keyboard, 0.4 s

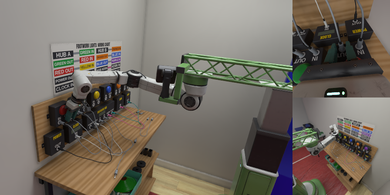R -382 496 979, -38 91 15, -36 0 -93, 30. Base. Camera 753, 3 33 94, 100 -9 0

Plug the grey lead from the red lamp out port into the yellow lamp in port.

> d5 r7 s2
